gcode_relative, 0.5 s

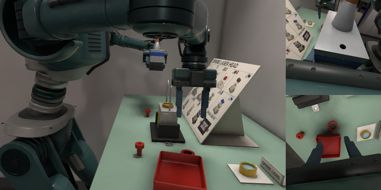R 418 -165 132, 1 -14 -99, 100 0 1, 56. L 336 196 228, 0 -94 -34, -100 -1 0, 56. Base. Camera 276 -717 304, 1 97 -22, 100 0 5

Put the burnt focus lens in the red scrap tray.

T1 G91 G1 X-19.0 Y69.3 Z77.3
T2 G91 G1 X0.0 Y0.0 Z0.0 A0.0 B0.0 C0.0 S39.6
